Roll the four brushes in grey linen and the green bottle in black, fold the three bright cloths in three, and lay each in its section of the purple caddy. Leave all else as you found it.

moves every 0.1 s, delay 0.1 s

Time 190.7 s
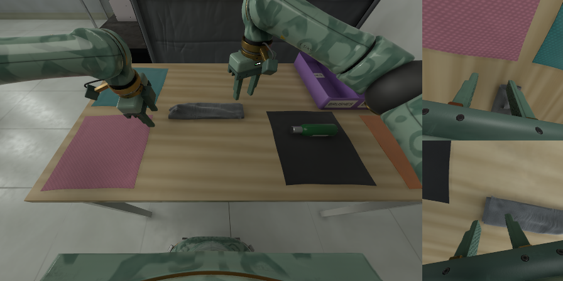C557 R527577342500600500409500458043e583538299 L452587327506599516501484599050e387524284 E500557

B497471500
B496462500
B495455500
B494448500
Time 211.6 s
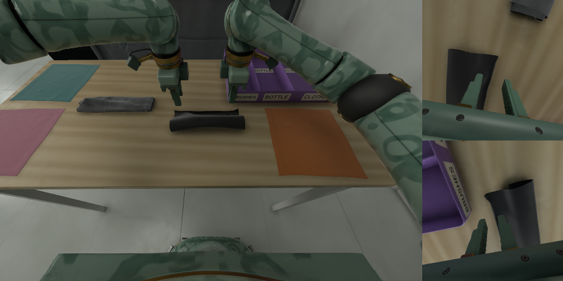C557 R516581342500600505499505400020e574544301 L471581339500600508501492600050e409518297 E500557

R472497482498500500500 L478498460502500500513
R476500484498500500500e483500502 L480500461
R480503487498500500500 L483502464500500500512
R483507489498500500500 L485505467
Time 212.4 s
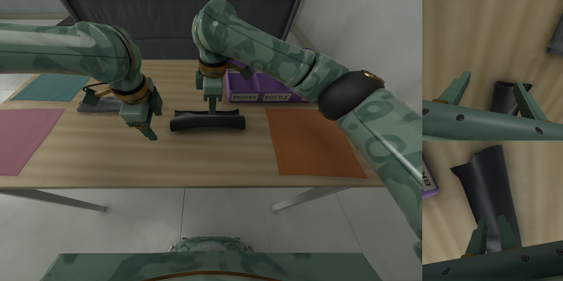C557 R502584333500600500499500400020e565544303 L458583315500599511501489599075e391516286 E500557

L500500499
R500501499
R500505496
R499509494
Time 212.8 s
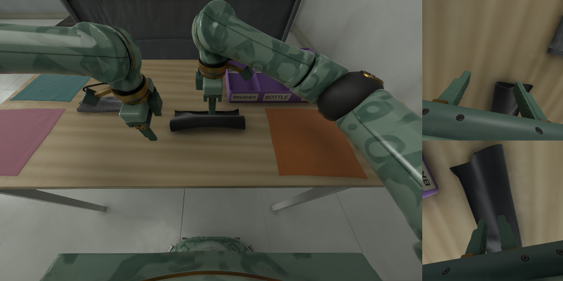C557 R502585333500600500499500400020e565545302 L458583315500599510501490599075e391516286 E500557

R499508495
R500505497
R500504499
R500504500
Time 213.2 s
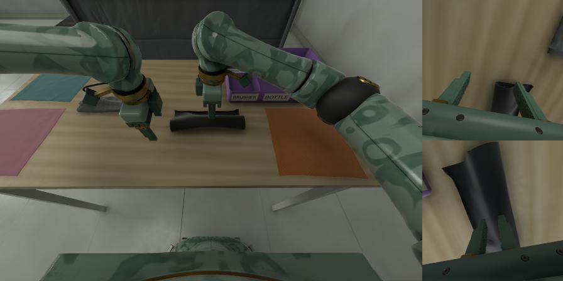C557 R501588332500600500499500400020e565547302 L458583315500599510501490599075e391516286 E500557

hold
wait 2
R500501499
R500501495
R501501492
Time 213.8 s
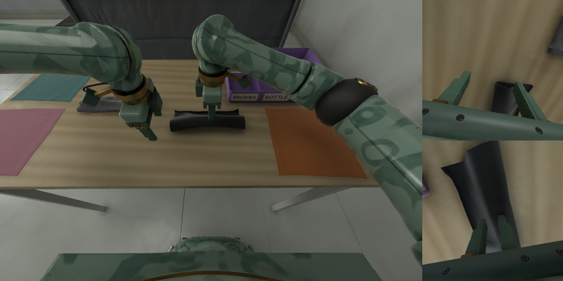C557 R501589331500600500499500400020e565548302 L458583315500599510501490599075e391516286 E500557

R501501490
R501501489
R500502488
R500501487
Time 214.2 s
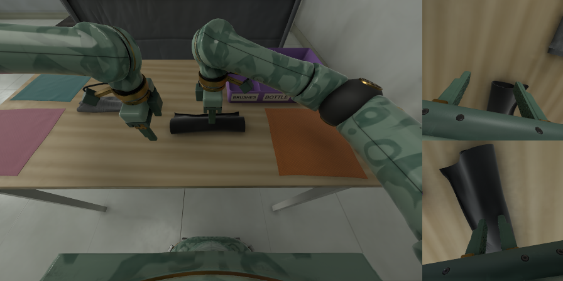C557 R501589327500600501499501400020e567548302 L458583315500599510501490599075e391516286 E500557

R500500487
R501500488499500500497
R501500488
R500500488e503503500
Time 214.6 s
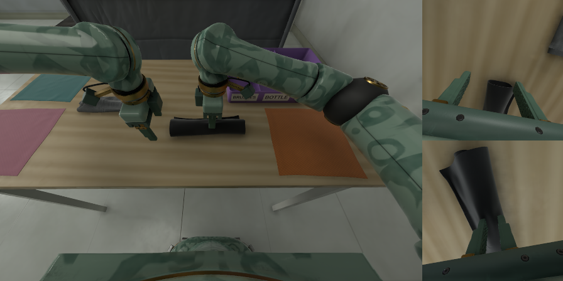C557 R501589322500600500499500400017e569547302 L458583315500599510501490599075e391516286 E500557

R500500489
R500500490
hold
R501501497500500500500
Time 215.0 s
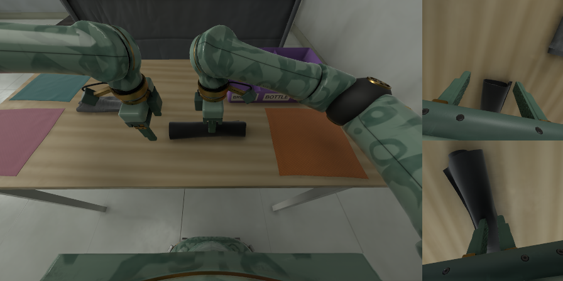C557 R501588318500600500499500400017e570547301 L458582315500599510501490599075e391516286 E500557

R501501499500500500503
hold
hold
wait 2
R500500497 L501498500500500500494
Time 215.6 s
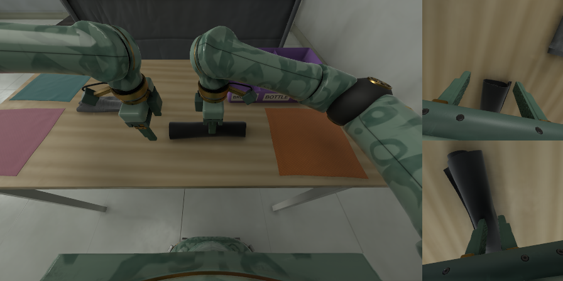C557 R501588318500600500499500400020e570547301 L458582315500599510501490599075e391516286 E500557

R500500494 L501496500500500500489
R500500494 L500495499
R500499495 L500495499500500500494
R500493497 L500495500
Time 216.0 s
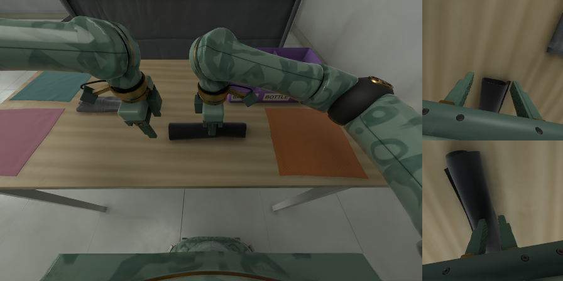C557 R501588316500600500499500400020e570547301 L458581315500599510501490599058e391515286 E500557

R501487498500500500503 L500495500500500500494
R505485500 L500495499
R510486502 L500495499500500500494
R517487504 L500495500
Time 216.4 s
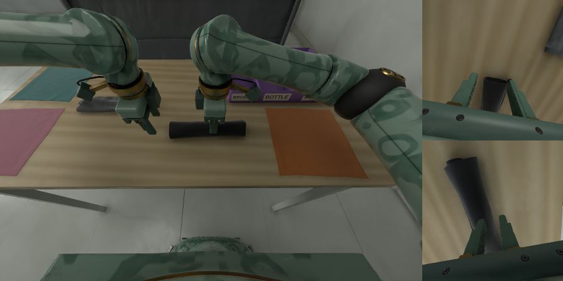C557 R504583316500600500499500400023e573542302 L458579315500599510501490599046e391514285 E500557

R525488505 L500495500500500500494
R533488508e528496493 L500495499
R536489508e529498492 L501495499
R523494505
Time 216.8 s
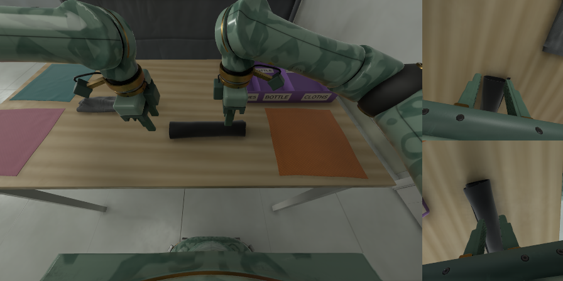C557 R516578319500600500499500400023e584540299 L458577315500599510501490599040e391513285 E500557

R508498502
hold
R500499499 L499499499
hold
